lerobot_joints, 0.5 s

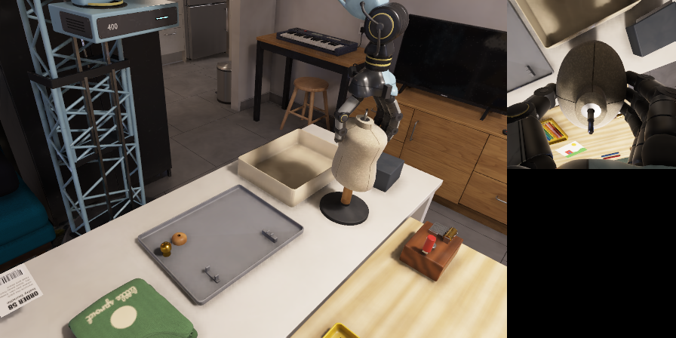R joints -14 63 -13 63 16 54 -52, 936 139 270, 1 0 -100, 63 78 1, 108, tips 0 -67 176, 30 60 178, 0 64 178, -30 60 178. Torso joints 753. Camera 1141 -762 717, -43 71 -55, 84 54 4
{"j1.pos": -13.8, "j2.pos": 62.7, "j3.pos": -13.0, "j4.pos": 63.3, "j5.pos": 15.7, "j6.pos": 54.0, "j7.pos": -52.4, "grip.pos": 71, "thumb_x.pos": 0.0, "thumb_y.pos": -67.2, "thumb_z.pos": 175.9, "index_x.pos": 30.3, "index_y.pos": 59.8, "index_z.pos": 178.0, "middle_x.pos": 0.0, "middle_y.pos": 63.9, "middle_z.pos": 177.9, "ring_x.pos": -30.3, "ring_y.pos": 59.7, "ring_z.pos": 178.0, "t1.pos": 752.6}

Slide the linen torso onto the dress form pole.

{"j1.pos": -13.8, "j2.pos": 62.7, "j3.pos": -12.9, "j4.pos": 63.5, "j5.pos": 15.8, "j6.pos": 53.7, "j7.pos": -52.5, "grip.pos": 100, "thumb_x.pos": 0.0, "thumb_y.pos": -92.1, "thumb_z.pos": 175.9, "index_x.pos": 30.3, "index_y.pos": 118.1, "index_z.pos": 162.1, "middle_x.pos": 0.0, "middle_y.pos": 90.4, "middle_z.pos": 178.2, "ring_x.pos": -30.3, "ring_y.pos": 117.9, "ring_z.pos": 162.2, "t1.pos": 752.5}
